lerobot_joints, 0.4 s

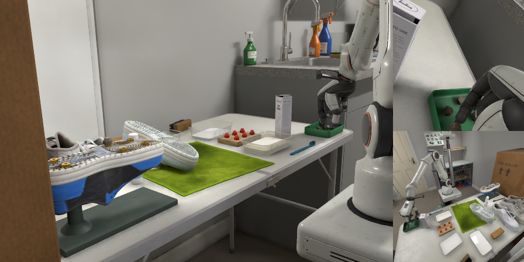R joints 58 10 118 24 22 -47, 409 -453 734, 0 1 -100, 74 -68 0, 2, tips 25 49 155, 26 81 157, 9 64 89, -14 61 80, -32 59 73. Torso joints 282. Base. Camera -164 844 1072, 66 -71 -24, -73 -68 -3
{"j1.pos": 58.1, "j2.pos": 9.6, "j3.pos": 117.9, "j4.pos": 24.4, "j5.pos": 22.1, "j6.pos": -46.6, "grip.pos": 2, "thumb_x.pos": 24.6, "thumb_y.pos": 48.9, "thumb_z.pos": 154.7, "index_x.pos": 25.7, "index_y.pos": 80.6, "index_z.pos": 157.0, "middle_x.pos": 9.1, "middle_y.pos": 64.3, "middle_z.pos": 89.0, "ring_x.pos": -14.4, "ring_y.pos": 61.1, "ring_z.pos": 79.8, "little_x.pos": -31.5, "little_y.pos": 59.5, "little_z.pos": 72.5, "t1.pos": 282.1, "forward.pos": 0.0, "left.pos": 0.0, "turn_left.pos": 0.0}

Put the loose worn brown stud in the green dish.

{"j1.pos": 58.0, "j2.pos": 10.0, "j3.pos": 118.1, "j4.pos": 25.6, "j5.pos": 21.4, "j6.pos": -47.5, "grip.pos": 0, "thumb_x.pos": 24.8, "thumb_y.pos": 55.6, "thumb_z.pos": 152.0, "index_x.pos": 27.7, "index_y.pos": 73.9, "index_z.pos": 153.2, "middle_x.pos": 9.1, "middle_y.pos": 64.3, "middle_z.pos": 89.0, "ring_x.pos": -14.5, "ring_y.pos": 61.3, "ring_z.pos": 79.9, "little_x.pos": -31.0, "little_y.pos": 59.5, "little_z.pos": 72.7, "t1.pos": 282.1, "forward.pos": 0.0, "left.pos": 0.1, "turn_left.pos": 0.0}
